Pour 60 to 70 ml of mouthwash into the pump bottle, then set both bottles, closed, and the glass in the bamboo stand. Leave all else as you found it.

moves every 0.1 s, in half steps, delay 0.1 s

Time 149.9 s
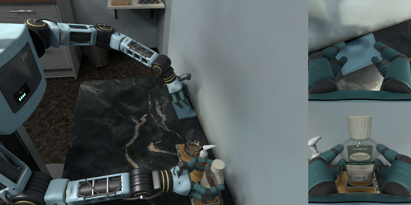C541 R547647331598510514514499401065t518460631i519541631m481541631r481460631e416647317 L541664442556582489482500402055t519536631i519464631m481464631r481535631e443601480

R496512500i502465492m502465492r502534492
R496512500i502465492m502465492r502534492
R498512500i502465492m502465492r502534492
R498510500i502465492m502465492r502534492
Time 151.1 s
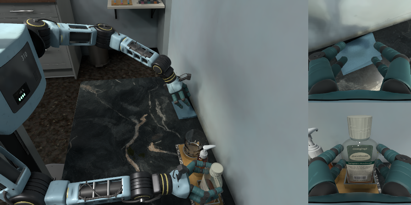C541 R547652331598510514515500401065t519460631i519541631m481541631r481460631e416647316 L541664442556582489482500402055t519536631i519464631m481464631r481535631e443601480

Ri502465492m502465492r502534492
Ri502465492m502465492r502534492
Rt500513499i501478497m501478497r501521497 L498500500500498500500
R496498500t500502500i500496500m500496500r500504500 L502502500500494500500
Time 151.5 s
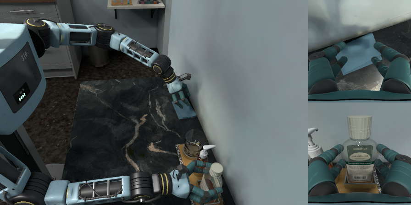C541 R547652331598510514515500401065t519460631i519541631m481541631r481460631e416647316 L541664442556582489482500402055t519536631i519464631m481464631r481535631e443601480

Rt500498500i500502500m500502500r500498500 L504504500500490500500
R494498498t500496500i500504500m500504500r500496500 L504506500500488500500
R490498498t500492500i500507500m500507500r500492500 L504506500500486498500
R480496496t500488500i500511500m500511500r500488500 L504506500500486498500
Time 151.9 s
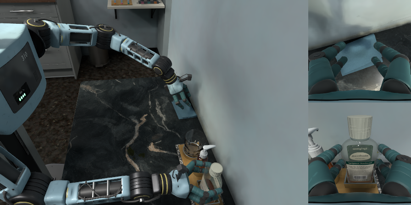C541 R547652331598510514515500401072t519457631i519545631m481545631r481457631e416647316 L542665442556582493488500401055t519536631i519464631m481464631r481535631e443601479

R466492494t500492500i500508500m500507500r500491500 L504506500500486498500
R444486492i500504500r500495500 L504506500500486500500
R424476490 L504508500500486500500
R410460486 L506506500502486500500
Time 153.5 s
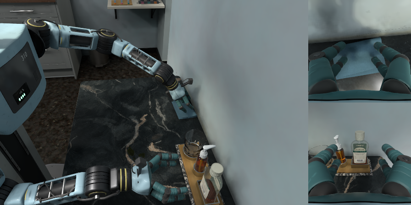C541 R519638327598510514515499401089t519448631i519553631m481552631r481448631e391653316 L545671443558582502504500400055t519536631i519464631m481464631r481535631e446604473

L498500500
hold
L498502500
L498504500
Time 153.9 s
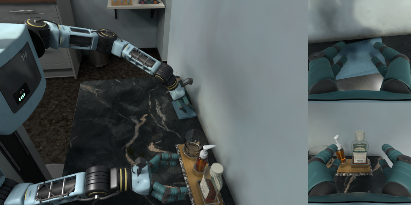C541 R519638327598510514515499401089t519448631i519553631m481552631r481448631e391653316 L545671443558582502504500400055t519536631i519464631m481464631r481535631e446605473

L498504500
L498504498
L498504498
L498504498
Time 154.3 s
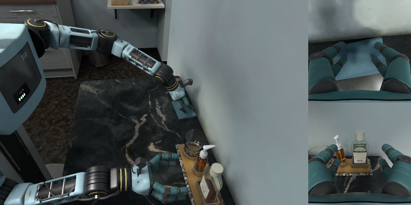C541 R519638327598510514515499401089t519448631i519553631m481552631r481448631e391653316 L545672443558582502504500400055t519536631i519464631m481464631r481535631e446605473

L492504498
L482504494
L470504490502502502500
L462504488502504502500
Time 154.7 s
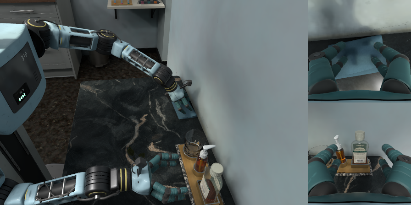C541 R519638327598510514515499401089t519448631i519553631m481552631r481448631e391653316 L543673442558582502504500400055t519536631i519464631m481464631r481535631e445605473

L460506486
L462506488500504500500
L470504490
hold
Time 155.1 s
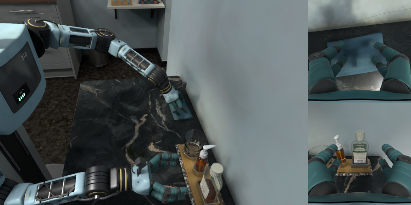C541 R519638327598510514515499401089t519448631i519553631m481552631r481448631e391653316 L537674440557582501501501400055t519536631i519464631m481464631r481535631e443606478

hold
hold
L498502500m500501500
hold
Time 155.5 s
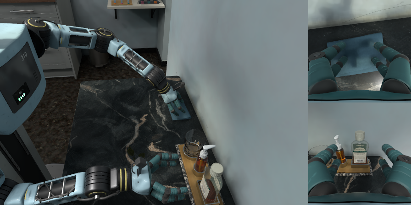C541 R519638327598510514515499401089t519448631i519553631m481552631r481448631e391653316 L535674439557582501501500400055t519536631i519464631m481464631r481535631e442606479

L492502496500502500500r500501499
L482504488500504500500
L468504476500508500500r500502500
L452504464500514502500
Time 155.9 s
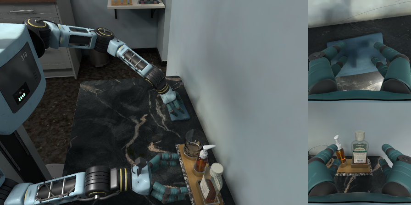C541 R519638327598510514515499401089t519448631i519553631m481552631r481448631e391653316 L534674438558582500499500400055t519536631i519464631m481464631r481535630e441606480

L440504454500518502500
L434504450500518502500
L430504446500520500500
L430506446500520500500
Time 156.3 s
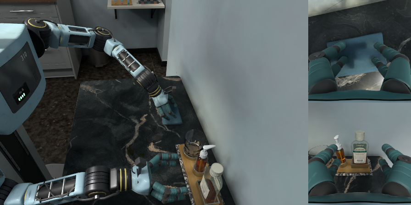C541 R519638327598510514515499401089t519448631i519553631m481552631r481448631e391653316 L523674430557582494489500401055t519536631i519464631m481464631r481536631e439606483

L430506442498520502500r500501501
L436506440498518502500
L440506434500518502500m500501501
L444506430500518502500
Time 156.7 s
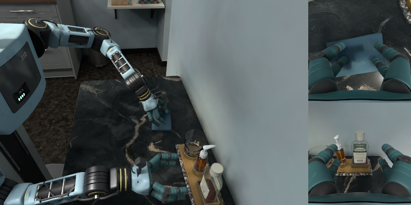C541 R519638327598510514515499401089t519448631i519553631m481552631r481448631e391653316 L512674420556582487478500402055t519536631i519464631m481464631r481535631e436608486

L448506426500518502500r500503501
L450506426500518500500m500502500
L450506424500518500500m500503500
L448506424500516500500r500504500
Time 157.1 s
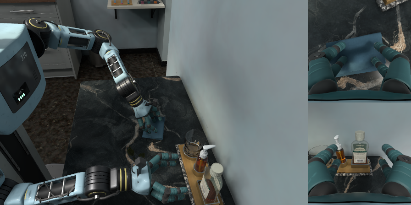C541 R519638327598510514515499401089t519448631i519553631m481552631r481448631e391653316 L503674407554582482468500405055t519536631i519464631m481463632r481534631e437610483

L454506424500516502500m500503500
L464506424500514502500
L478506426500510500500r500504500
L490506434500506500500
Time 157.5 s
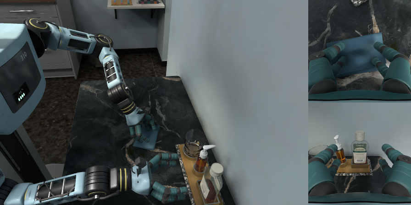C541 R519638327598510514515499401089t519448631i519553631m481552631r481448631e391653316 L496674394552582477459500409055t519536631i519464631m481464631r481535631e439613478

L498506442
L502506446m500503499
L504506448498502500500
L506506448
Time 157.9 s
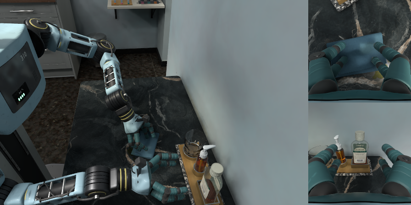C541 R519638327598510514514499401089t519448631i519553631m481552631r481448631e391653316 L495674384551582476458500409055t519536631i519464631m481465631r481536631e443616470

L506504450500502500500m500502500
L504504450
L504506448500502498500m500501501
L504506448m500500501
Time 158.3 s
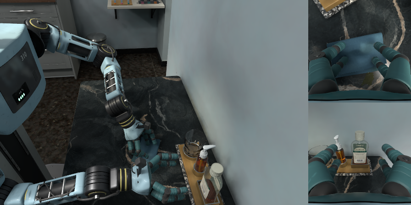C541 R519638327598510514514499401089t519448631i519553631m481552631r481448631e391653316 L496674375551583475457500410055t519536631i519464631m481466630r481536631e445617462

L498504452500502498500
L486506456500502500500
L472506466
L460506476r500502501
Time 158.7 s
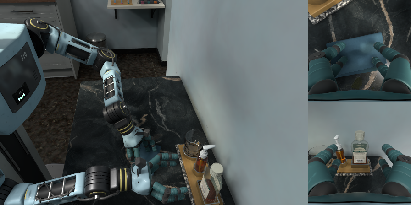C541 R519638327598510514514500401089t519448631i519553631m481552631r481448631e391653316 L495674367551582475456500410055t519536631i519464631m481464631r481536631e446619454

L452506486
L450506492
L450506498
L454506508
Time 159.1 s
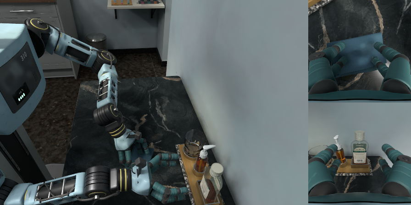C541 R519638327598510514515500401089t519448631i519553631m481552631r481448631e391653316 L488674364551582475456500410055t519536631i519464631m481465631r481536631e445621453

L460506520
L472506536
L482506546
L490506550m500499500r500499500
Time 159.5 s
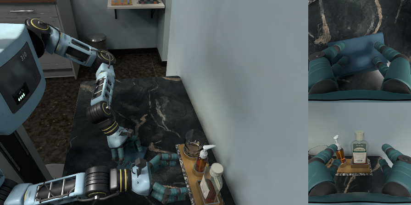C541 R519638327598510514515500401089t519448631i519553631m481552631r481448631e391653316 L481674368551582474455500410055t519536631i519464631m481467631r481538632e443623457

L492506552m500498500
L494506552m500497500r500497499
L494506552m500496500
L498506552m500496500r500496499
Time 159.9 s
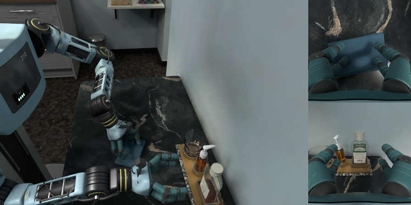C541 R519638327598510515515500401089t519448631i519553631m481552631r481448631e391653316 L480674376551582474455499410055t519536631i519464631m481467631r481538631e441622465

L504506550m500495500r500496500
L512506548502498500500
L520506546500496500500m500496501r500496501
L526506544500494500500
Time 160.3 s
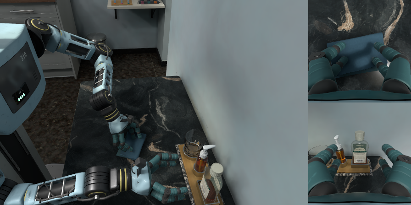C541 R519638327598510515515500401089t519448631i519553631m481552631r481448631e391653316 L481674385551582475456500410055t519536631i519464631m481465631r481537631e438621473

L532506548500492500500
L540508556502492500500
L546508564502492500500
L550506570502490500500
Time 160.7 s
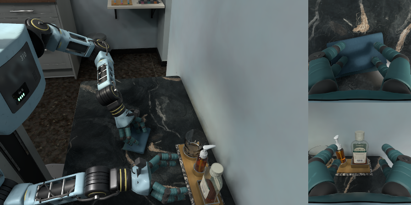C541 R519638327598510514515500401089t519448631i519553631m481552631r481448631e391653316 L487674393552582477460500408055t519536631i519464631m481465631r481536631e436619478

L552506574500488500500r500497500
L552506574500486500500
L550506576500486498500
L548506572502488498500
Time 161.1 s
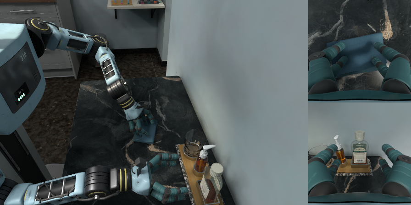C541 R519638327598510514515500401089t519448631i519553631m481552631r481448631e391653316 L496674406553582480466499406055t519536631i519464631m481464631r481535631e433616484

L544506564502488500500
L534506550
L522506536500494500500
L512506520
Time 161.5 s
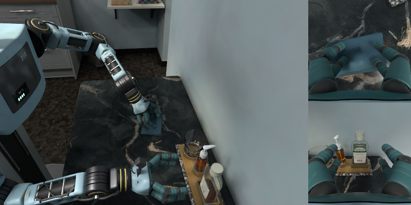C541 R519638327598510514515500401089t519448631i519553631m481552631r481448631e391653316 L502674416554583484472500404055t519536631i519464631m481464631r481535631e431614487

hold
hold
Lr500498499
hold
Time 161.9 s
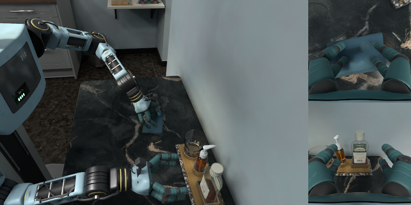C541 R519638327598510514515500401089t519448631i519553631m481552631r481448631e391653316 L503674417554582484473499404055t519536631i519464631m481464631r481535631e431614488

L506506506502498500500
L514506514502496500500
L528506526500492498500r500499500
L544504538500488498500
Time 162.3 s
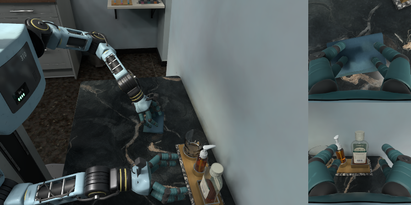C541 R519638327598510514515500401089t519448631i519553631m481552631r481448631e391653316 L505674418555582485474500403055t519536631i519464631m481464631r481534630e431614487

L558504550500484498500
L566504556500482500500r500500501
L568504558500480498500
L570504560500480498500
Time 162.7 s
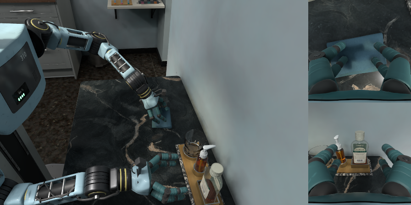C541 R519638327598510514515499401089t519448631i519553631m481552631r481448631e391653316 L515674427556582490483500401055t519536631i519464631m481464631r481535631e432614487

L572504558502480498500
L576504550502482498500
L574504542500484498500m500498500
L566504534500486498500
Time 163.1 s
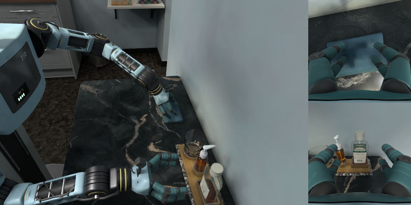C541 R519638327598510514514499401089t519448631i519553631m481552631r481448631e391653316 L528674436557582497495500400055t519536631i519464631m481464631r481536631e435613483

L556504526500488500500
L548504520502490498500
L542504518502492498500m500499500
L536504516
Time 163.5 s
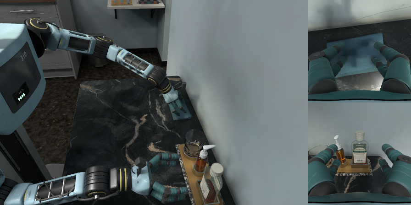C541 R519638327598510514514499401089t519448631i519553631m481552631r481448631e391653316 L538674440557582501501500400055t519536631i519464631m481463631r481535631e440614477

L526504512500496498500
hold
L506504504m500500501
L502504502502498500500m500501500
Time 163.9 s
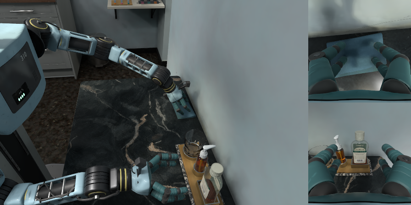C541 R519638327598510514515500401089t519448631i519553631m481552631r481448631e391653316 L542674442557582502503500400055t519536631i519464631m481463631r481535631e442613473

hold
Lr500500501
hold
L500498502
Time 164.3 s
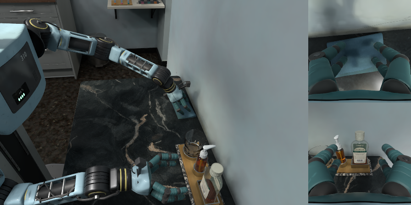C541 R519638327598510514515500401089t519448631i519553631m481552631r481448631e391653316 L542674442557582503504500400055t519536631i519464631m481464631r481535631e442613473

L498486502
L494470500
L486450498
L470436496r500500499
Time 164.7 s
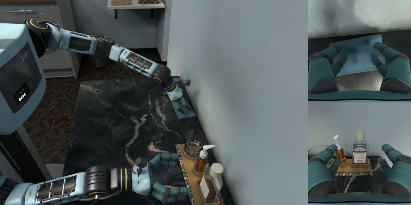C541 R519638327598510514515499401089t519448631i519553631m481552631r481448631e391653316 L541671442557582503504501400055t519536631i519464631m481464631r481535632e442613474

L448430494
L434430492e472476554
L426430490e470474552
L428436490e472474546
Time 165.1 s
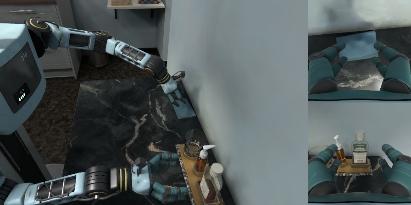C541 R519638327598510515515499401089t519448631i519553631m481552631r481448631e391654316 L533659441558581503504501400055t519536631i519464631m481464631r481535631e438609482

L436442490
L448454492
L462466494
L476478496
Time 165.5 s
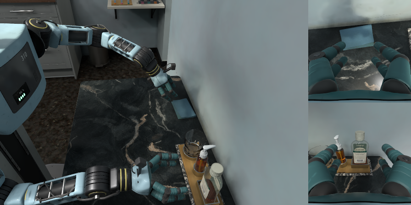C541 R519638327598510515515499401089t519448631i519553631m481552631r481448631e391654316 L522649440558581503504501400055t519536631i519464631m481464631r481535631e434605489

L486488498
hold
hold
hold
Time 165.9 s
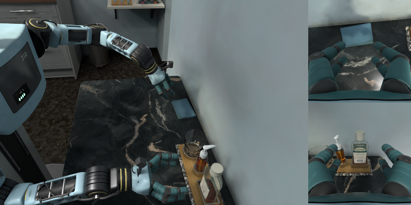C541 R519638327598510514515499401089t519448631i519553631m481552631r481448631e391654316 L520647439557582503504501400055t519536631i519464631m481464631r481535631e433605491

hold
hold
hold
hold
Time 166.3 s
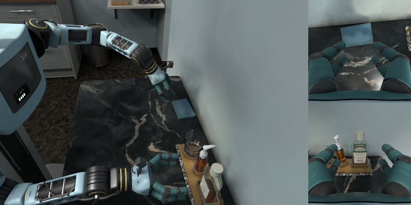C541 R519638327598510514515499401089t519448631i519553631m481552631r481448631e391654316 L520647439557582503504501400055t519536631i519464631m481464631r481535631e433605491

hold
hold
hold
hold
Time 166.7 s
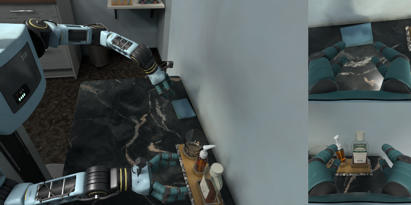C541 R519638327598510514515499401089t519448631i519553631m481552631r481448631e391654316 L520647439557582503504501400055t519536631i519464631m481464631r481535631e433605491

hold
hold
hold
hold
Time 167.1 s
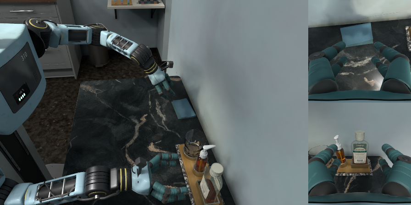C541 R519638327598510514515499401089t519448631i519553631m481552631r481448631e391654316 L520647439557582503504501400055t519536631i519464631m481464631r481535631e433605491

done
